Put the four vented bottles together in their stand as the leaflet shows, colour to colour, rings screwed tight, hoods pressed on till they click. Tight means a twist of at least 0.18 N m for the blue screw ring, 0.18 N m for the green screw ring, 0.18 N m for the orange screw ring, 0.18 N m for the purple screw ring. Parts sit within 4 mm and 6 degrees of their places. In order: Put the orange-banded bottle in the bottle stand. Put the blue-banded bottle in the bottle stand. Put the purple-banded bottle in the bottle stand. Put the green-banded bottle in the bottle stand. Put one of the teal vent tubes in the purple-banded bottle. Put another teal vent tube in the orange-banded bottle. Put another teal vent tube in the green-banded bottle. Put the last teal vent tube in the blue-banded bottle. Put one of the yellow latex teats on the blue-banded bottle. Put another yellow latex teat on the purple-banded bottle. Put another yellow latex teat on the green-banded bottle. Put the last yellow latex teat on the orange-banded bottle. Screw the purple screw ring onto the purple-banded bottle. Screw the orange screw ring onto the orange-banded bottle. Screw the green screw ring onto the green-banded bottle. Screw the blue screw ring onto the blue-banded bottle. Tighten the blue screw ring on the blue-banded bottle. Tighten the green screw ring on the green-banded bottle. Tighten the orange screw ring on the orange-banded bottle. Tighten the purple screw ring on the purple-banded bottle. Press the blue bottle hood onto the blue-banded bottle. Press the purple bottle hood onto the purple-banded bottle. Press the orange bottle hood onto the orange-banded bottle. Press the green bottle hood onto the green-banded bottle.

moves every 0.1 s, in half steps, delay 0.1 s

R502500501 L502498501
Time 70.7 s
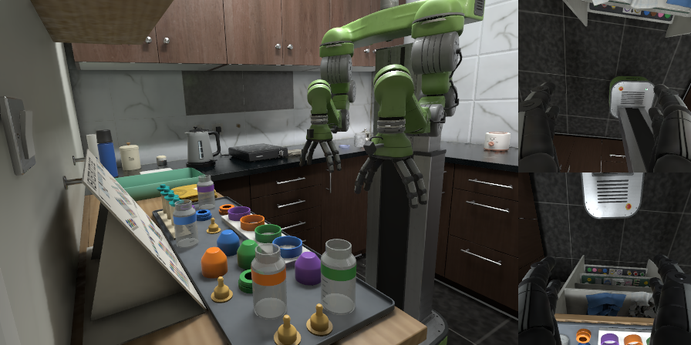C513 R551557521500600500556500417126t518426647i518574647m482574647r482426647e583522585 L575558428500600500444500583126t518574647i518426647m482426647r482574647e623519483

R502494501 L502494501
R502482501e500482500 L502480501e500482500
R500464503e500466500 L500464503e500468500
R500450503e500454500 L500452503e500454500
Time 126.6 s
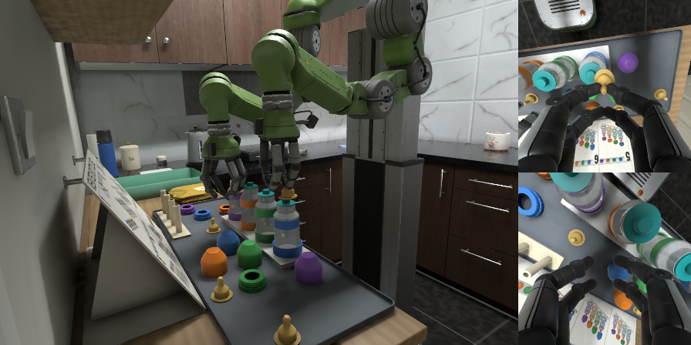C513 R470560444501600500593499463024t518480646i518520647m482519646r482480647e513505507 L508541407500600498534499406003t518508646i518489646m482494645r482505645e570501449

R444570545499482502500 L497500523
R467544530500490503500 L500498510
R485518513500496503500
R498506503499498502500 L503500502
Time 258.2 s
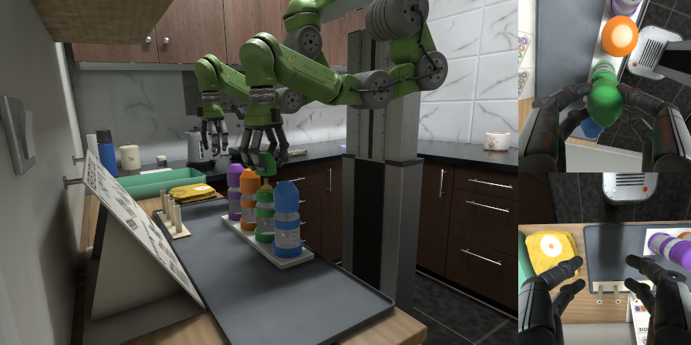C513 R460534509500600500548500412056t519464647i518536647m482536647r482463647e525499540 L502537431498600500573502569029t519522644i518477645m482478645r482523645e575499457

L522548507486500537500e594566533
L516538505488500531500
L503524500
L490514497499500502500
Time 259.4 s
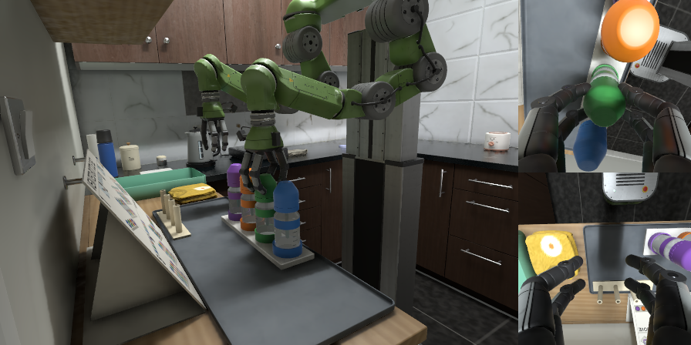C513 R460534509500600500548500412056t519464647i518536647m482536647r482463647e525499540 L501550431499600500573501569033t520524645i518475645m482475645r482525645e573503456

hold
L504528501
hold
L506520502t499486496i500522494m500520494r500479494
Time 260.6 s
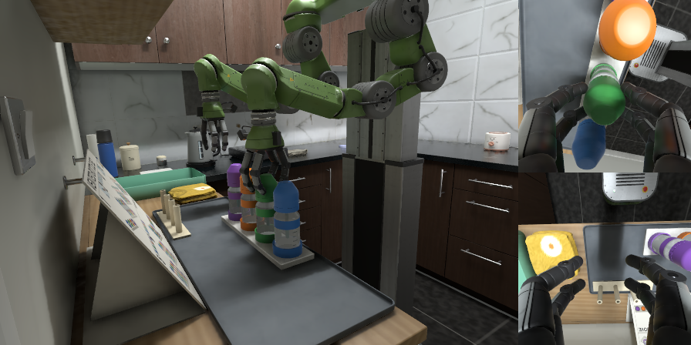C513 R460534509500600500548500412056t519464647i518536647m482536647r482463647e525499540 L502548431500600500573500569046t520531645i518468646m482469646r482531646e573501456

L501432498t499502501r500502501e487480495
L510426487e488476493
L523442470e496480492
L534464443e503488487
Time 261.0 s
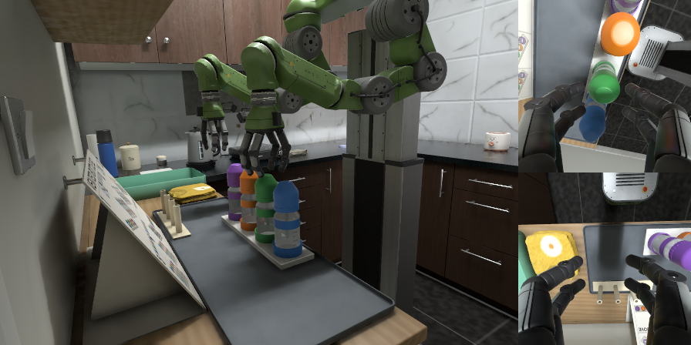C513 R460534509500600500548500412056t519464647i518536647m482536647r482463647e525499540 L503535429499600500573500569053t519534647i518465647m482465647r482534647e572498455

L545484416
L551496395
L554500385
L561500386
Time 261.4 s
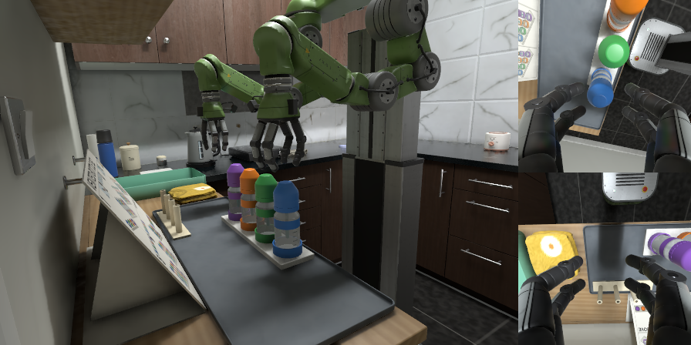C513 R460534509500600500548500412056t519464647i518536647m482536647r482463647e525499540 L512532411499600501573500569053t519534647i518465647m482465647r482534647e573497450

L572498394
L585500414
L592500437
L582498463
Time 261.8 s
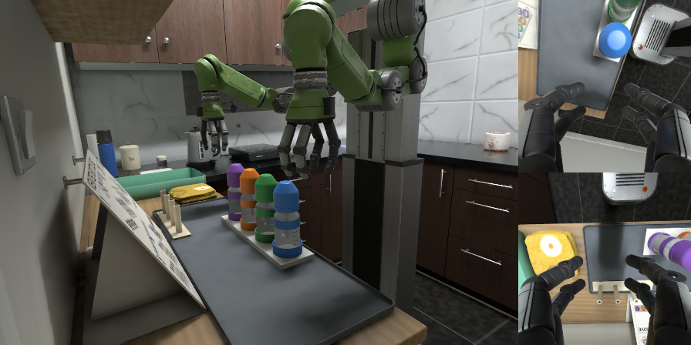C513 R460534509500600500548500412056t519464647i518536647m482536647r482463647e525499540 L530533389499600501573500569053t519534647i518465647m482465647r482534647e576497445

L559498483
L532500495
hold
hold
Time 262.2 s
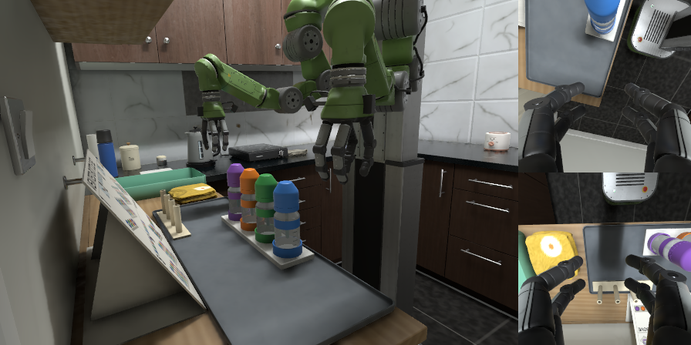C513 R460534509500600500548500412056t519464647i518536647m482536647r482463647e525499540 L539532387499600501573500569053t519534647i518465647m482465647r482534647e579497446

hold
hold
hold
hold
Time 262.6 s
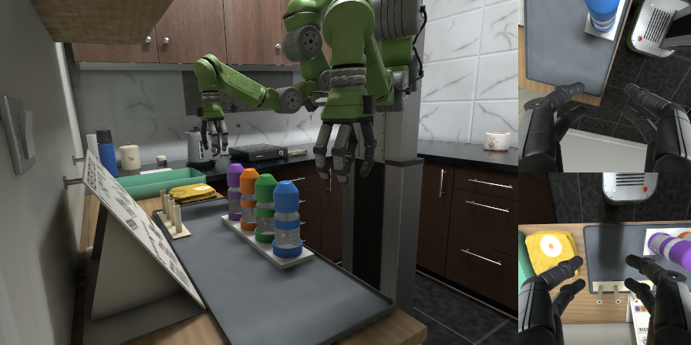C513 R460534509500600500548500412056t519464647i518536647m482536647r482463647e525499540 L538533387500600501573500569053t519534647i518465647m482465647r482534647e579497446

L503498502
hold
hold
hold
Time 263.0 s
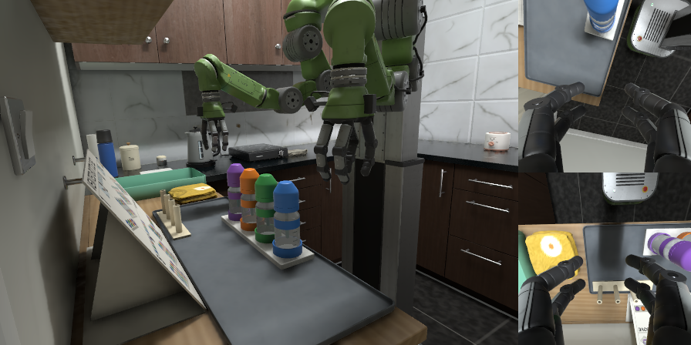C513 R460534509500600500548500412056t519464647i518536647m482536647r482463647e525499540 L539532387500600501573500569053t519534647i518465647m482465647r482534647e579497446

hold
hold
hold
hold
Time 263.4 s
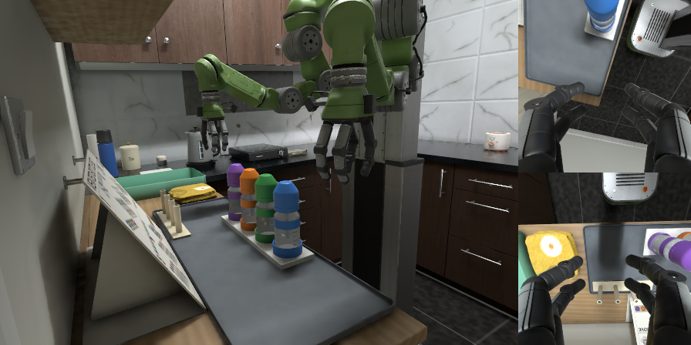C513 R460534509500600500548500412056t519464647i518536647m482536647r482463647e525499540 L538532387500600501573500569053t519534647i518465647m482465647r482534647e579497446

hold
hold
hold
hold
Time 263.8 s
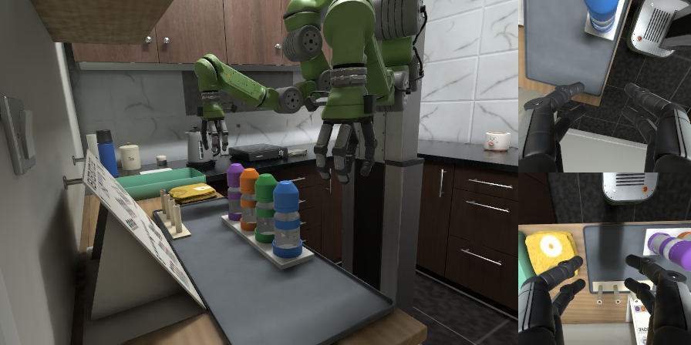C513 R460534509500600500548500412056t519464647i518536647m482536647r482463647e525499540 L539532387500600501573500569053t519534647i518465647m482465647r482534647e579497446

done
